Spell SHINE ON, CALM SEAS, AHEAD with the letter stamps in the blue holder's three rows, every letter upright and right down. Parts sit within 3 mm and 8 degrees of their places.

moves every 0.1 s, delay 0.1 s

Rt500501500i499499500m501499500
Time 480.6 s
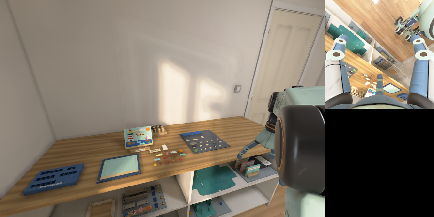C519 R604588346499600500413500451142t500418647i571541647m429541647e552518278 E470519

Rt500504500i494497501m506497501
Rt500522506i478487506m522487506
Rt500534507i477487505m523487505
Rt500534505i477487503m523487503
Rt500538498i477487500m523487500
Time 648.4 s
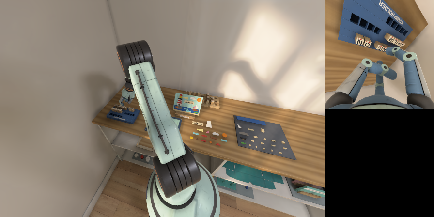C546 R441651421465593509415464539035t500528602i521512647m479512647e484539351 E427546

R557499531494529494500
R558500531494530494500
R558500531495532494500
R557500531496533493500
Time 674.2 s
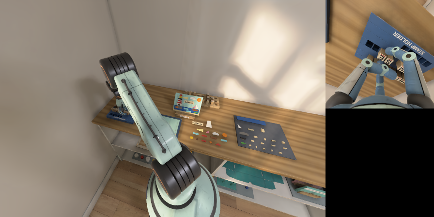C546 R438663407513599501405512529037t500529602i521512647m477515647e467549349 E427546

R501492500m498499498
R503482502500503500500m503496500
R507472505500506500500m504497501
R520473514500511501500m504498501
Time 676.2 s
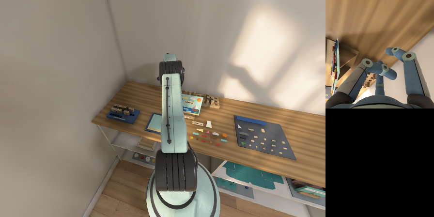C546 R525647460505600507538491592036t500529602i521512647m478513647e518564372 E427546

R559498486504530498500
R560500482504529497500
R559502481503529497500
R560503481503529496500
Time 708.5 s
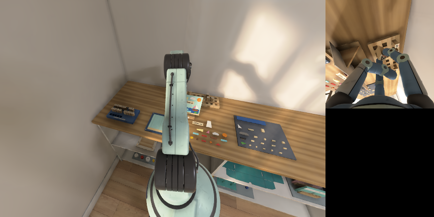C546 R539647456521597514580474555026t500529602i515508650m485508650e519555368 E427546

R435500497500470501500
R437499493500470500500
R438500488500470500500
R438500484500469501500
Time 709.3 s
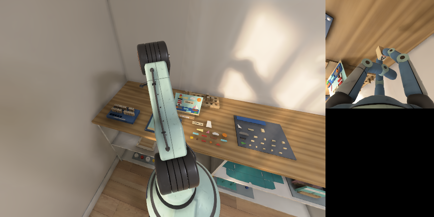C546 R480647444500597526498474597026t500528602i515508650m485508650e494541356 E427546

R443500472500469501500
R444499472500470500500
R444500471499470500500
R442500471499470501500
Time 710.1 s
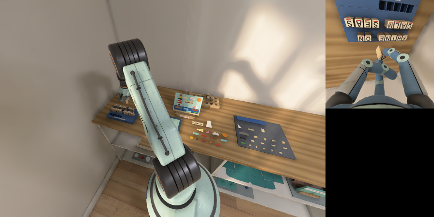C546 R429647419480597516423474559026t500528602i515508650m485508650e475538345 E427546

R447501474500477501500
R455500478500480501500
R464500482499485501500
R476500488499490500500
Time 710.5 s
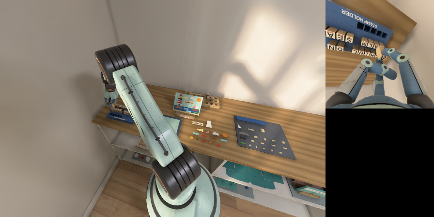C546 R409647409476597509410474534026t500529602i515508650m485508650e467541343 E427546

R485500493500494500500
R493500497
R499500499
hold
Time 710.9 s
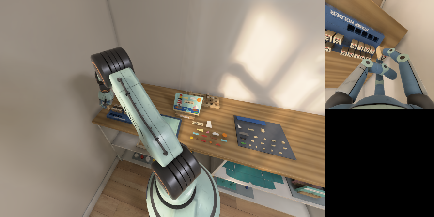C546 R405647407475597508408474529026t500528602i515508650m485508650e465542342 E427546

hold
R500504500
R500509499500500499500
R501517499
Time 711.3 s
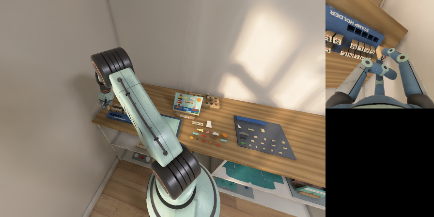C546 R405648407475597508408474529026t500529602i515508650m485508650e465543343 E427546

R500522500500500499500
R500522500500500499500
R500521500
R500516500
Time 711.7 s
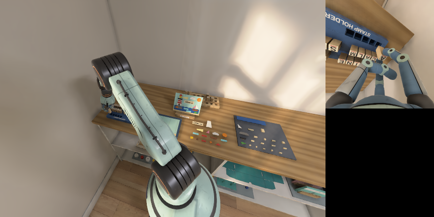C546 R405657406477597507407476529026t500528602i515508650m485508650e463547345 E427546

R500510500
R500505500
hold
R500500500
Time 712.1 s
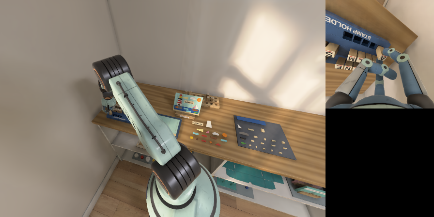C546 R405661406477597507407476529026t500528602i515508650m485508650e462550346 E427546

hold
hold
R500502500
R500504500500501499500
R500506500
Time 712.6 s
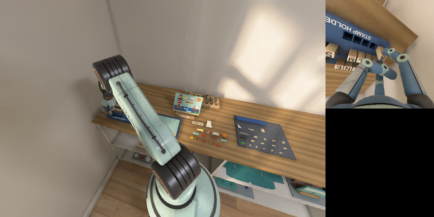C546 R405662406477597508407476529026t500529602i515508650m485508650e462550346 E427546

R500506499
R500505499
R500504500
R500503500
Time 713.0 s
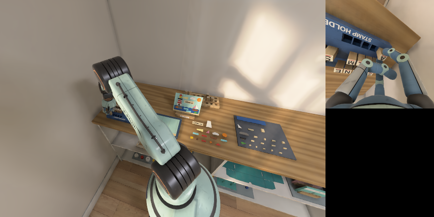C546 R405664406478597508407477530026t500528602i515508650m485508650e461551347 E427546

hold
hold
hold
Ri504503500m496503500
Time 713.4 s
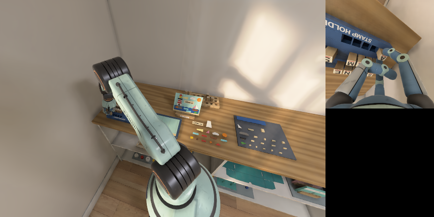C546 R405665406478597508408476530026t500529602i515508650m485508650e461552347 E427546

Ri507504500m493504500
Ri509505500m491505500
Ri505503500m495503500
Ri500500499m500501499
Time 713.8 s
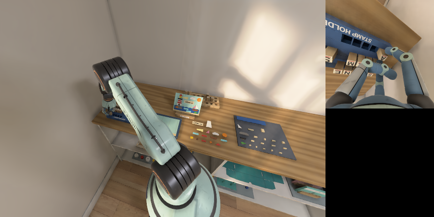C546 R405665406478597508407477530037t500528602i522512650m478512650e461552347 E427546

Rm502499498
Rm503498498
Ri499500498m501500498
Rm499501499
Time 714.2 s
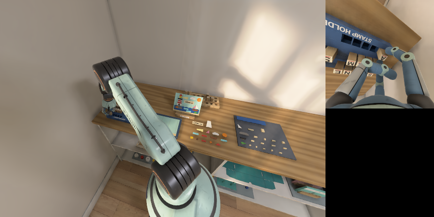C546 R405665406478597508408476530034t500528602i521511649m480511648e461552347 E427546

Ri501501498
hold
Rm499501499
hold
R500499500
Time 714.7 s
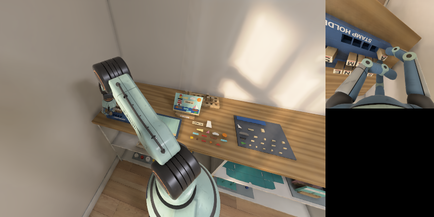C546 R405665406478597508408476530035t500529602i521512647m479512647e461552347 E427546

R500498500
R500497500
R500496500
R500495500
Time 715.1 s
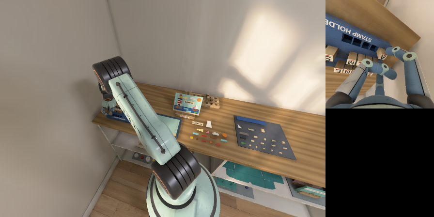C546 R405664406478597508407476530036t500528602i521512647m479512646e461551347 E427546

R500492501
R503482502501502500500
R509472504501504501500
R524472511500509500500
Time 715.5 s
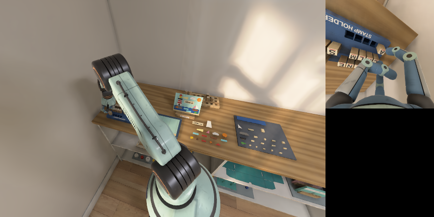C546 R407656407477597509409475532036t500528602i521512647m479512646e464546344 E427546

R538480519499515498500
R548489525498518498500
R554495529497521497500
R558499529497523496500
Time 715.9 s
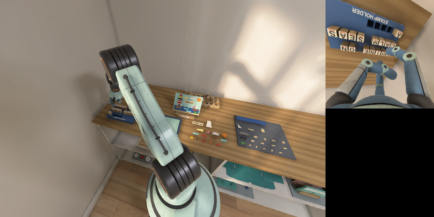C546 R424650416482598512418478552036t500528602i521512647m479512646e471541346 E427546

R557500528498523497500
R557500529498524497500
R556500529499525497500
R556500529500526497500
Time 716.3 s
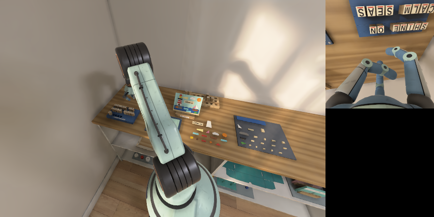C546 R453650430492599513445484582036t500528602i521512647m479512646e483542353 E427546

R556500528500526497500
R558500529500526497500
R557501528501526497500
R557500528502526497500
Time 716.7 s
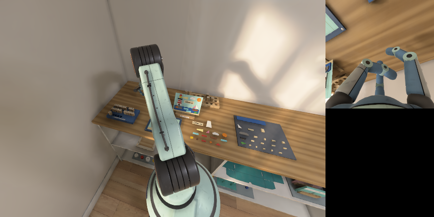C546 R478650442501599515480486597036t500528602i521512647m479512646e492546359 E427546

R557500526503526497500
R558500524503527497500
R559500522503527497500
R560500519504526496500
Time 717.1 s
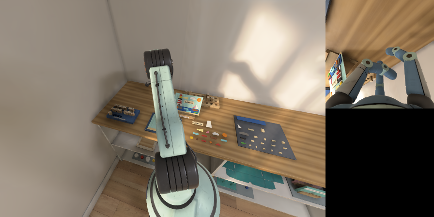C546 R504650453511598516520482597036t500528602i521512647m479512646e502552365 E427546

R561500516504526496500
R562500512504526497500
R563501508504526497500
R562500504505526496500
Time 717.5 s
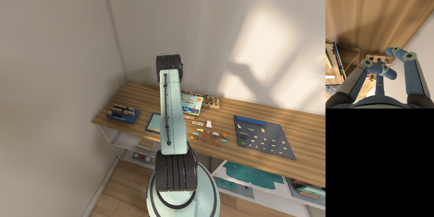C546 R528650458520597515550477583036t500529602i521512647m479512646e511557369 E427546

R563500501505526496500
R563500497504525496500
R563500494504524496500
R562500491504523496500
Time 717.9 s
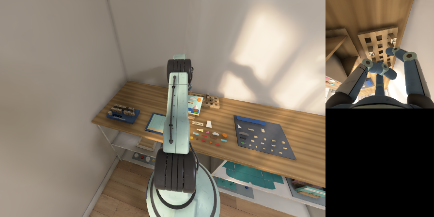C546 R556650458530595511577469556036t500528602i521512647m479512646e522562371 E427546

R562500490504522496500
R560501489505521496500
R557500490505519496500
R548500492504516496500
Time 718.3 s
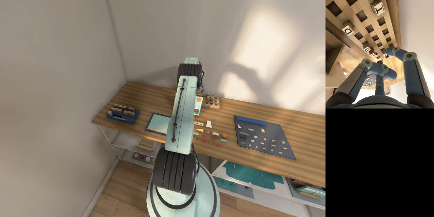C546 R583650453538592506589462526036t500529602i521512647m479512646e534567371 E427546

R540500493504512497500
R526500496503507498500
R515500497502505498500
R506501499
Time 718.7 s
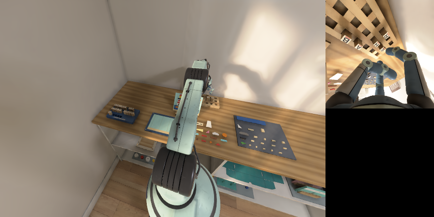C546 R598650451542591503590458510036t500528602i521512647m479512646e542572370 E427546

R502500500
hold
hold
R500504500
R500511500500500501500
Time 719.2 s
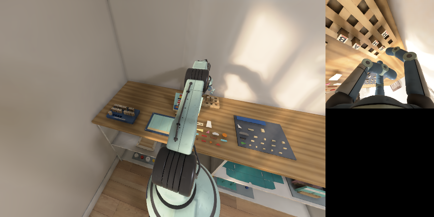C546 R599650451543590503590457508036t500528602i521512647m479512646e543572370 E427546

R500520501501500501500
R500526501
R500526500
R500523500
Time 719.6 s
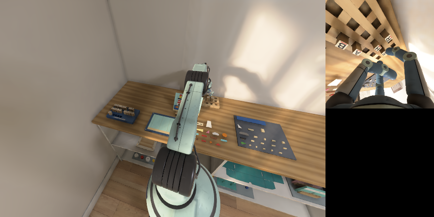C546 R599658451542591504590458508036t500528602i521512647m479512646e544576371 E427546

R500518500
R500512500
R500506500
hold
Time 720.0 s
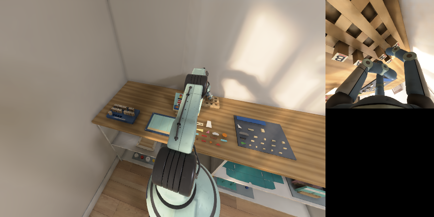C546 R599666451542591504590458508036t500528602i521512647m479512646e544581372 E427546

R500500500
hold
Ri496498501m503498501
hold
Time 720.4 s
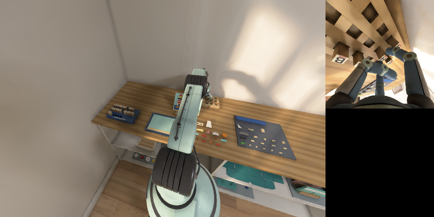C546 R599666451542591504590458508036t500529602i521512647m479512646e544581372 E427546

Rm503498501
Ri496498501m504498501
Rm504498501
Ri496498500
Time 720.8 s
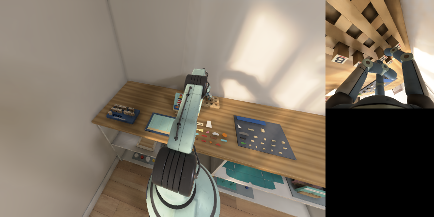C546 R599666451542591504590458508030t500528602i518510648m482511648e544581372 E427546

Ri496498500m504498500
Rm504498500
Ri496498500m504498500
Rm504498500
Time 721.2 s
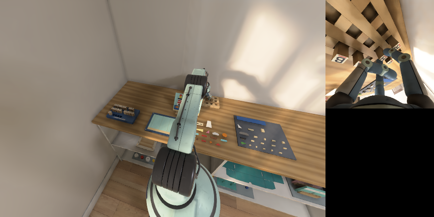C546 R599666451542591504590458508028t500528602i516509649m484509650e544581372 E427546

Ri495497499m506498499
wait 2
R500495500
R500489500
R500477500500499501500
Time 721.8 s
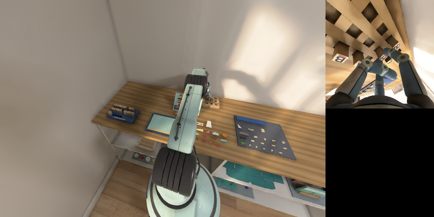C546 R599665451542591504590458508026t500528602i516507650m484508650e544580372 E427546

R497468500500498501500
R483466503499493502500
R466470506497486503500
R451480509496481504500
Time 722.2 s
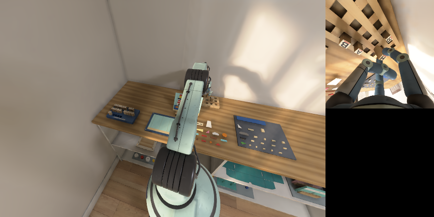C546 R596653451540591506591459513026t500528602i516507650m484508650e542571370 E427546

R442491510495478505500
R438497510494475505500
R438499510495474505500
R437499509495472506500
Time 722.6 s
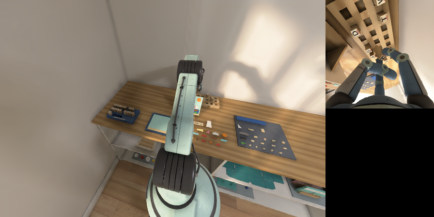C546 R569648456530595512581468549026t500528602i516507650m484508650e529560369 E427546

R438500507496472506500
R437500504496471506500
R437500501497470505500
R438500497497470505500
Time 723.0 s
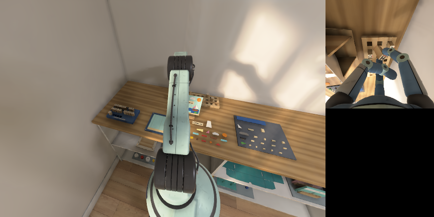C546 R544648458518597516559477577026t500528602i516507650m484508650e521557369 E427546

R437500493497470505500
R438500489498469506500
R440500486498469506500
R440500482499469505500
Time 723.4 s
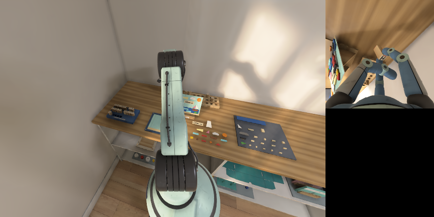C546 R517648456503598517520482596026t500528602i516507650m484508650e511551366 E427546

R441500480500470505500
R442500476500470505500
R443500474500470504500
R444500471501470504500
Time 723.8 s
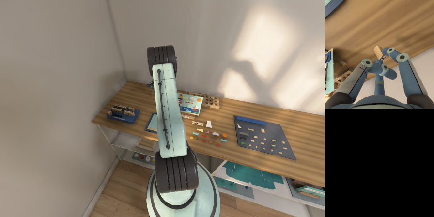C546 R490648447489598515476482595026t500529602i516507650m484508650e502546361 E427546

R445500470502471505500
R444499470503471505500
R445500471503472504500
R444501470504472504500
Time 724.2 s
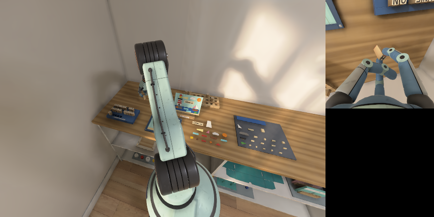C546 R465648434477597511439477575026t500528603i516506650m484508650e493541356 E427546

R445500471504473505500
R445500471505474505500
R445500471505475505500
R446500470505477504500
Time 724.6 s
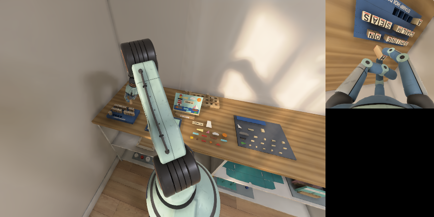C546 R440648421468594507415468543026t500529602i516506650m484508650e484539351 E427546

R450500473505479504500
R457500477505483504500
R466500482504487504500
R476500487502491503500
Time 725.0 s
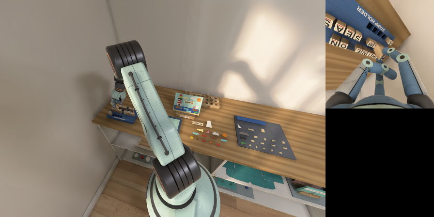C546 R418648409461592503409461512026t500528602i516506650m484508650e475539346 E427546

R486500493501495501500
R494500497
R499500499500499501500
hold
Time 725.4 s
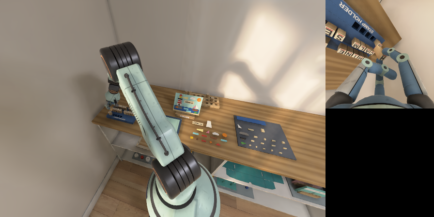C546 R411648405459591502409459503026t500528602i516506650m484508650e472539345 E427546

R500500501500500500500
hold
R500500500
hold
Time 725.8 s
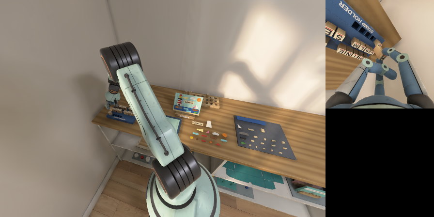C546 R411648405459591501409459502026t500528602i516506650m484508650e472539345 E427546

R500502500500502500500
R500505500499503500500
R499507500498506501500
R499509500498508501500
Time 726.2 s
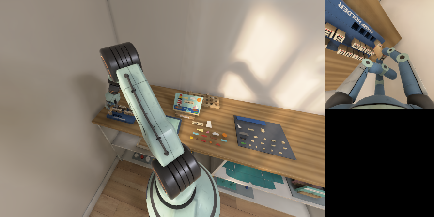C546 R411649405459591502409459504026t500528602i516506650m484508650e472540345 E427546

R500514500498508501500
R500518500498506501500
R500520500
R500518500500501500500
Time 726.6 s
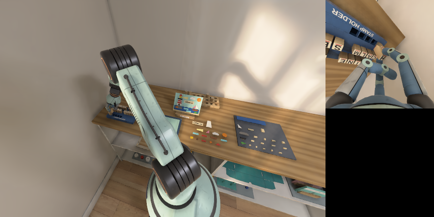C546 R411656405458590503411458516026t500529602i516506650m484508650e470543347 E427546

R500514500
R500510500
R500505500
hold
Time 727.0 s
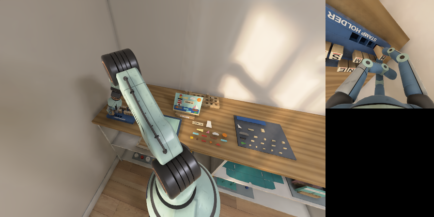C546 R411661405458591504411458517026t500528602i516506650m484508650e469546349 E427546

hold
R501502500
R501504500
R500506500
